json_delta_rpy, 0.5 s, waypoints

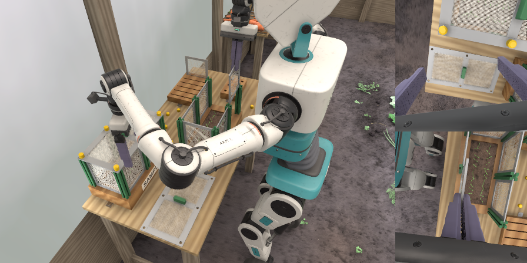R 309 -94 369, -2 18 -98, 100 10 -1, 3. L 450 400 308, 0 0 -100, 42 -91 0, 128. Base. Camera -82 867 1025, 37 -61 -70, -87 -48 -4

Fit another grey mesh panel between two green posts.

{"right": {"position": {"x": 0.6, "y": -11.1, "z": -98.3}, "rotation": {"roll": 3.5, "pitch": 0.0, "yaw": 0.1}, "grip": 0.00}}
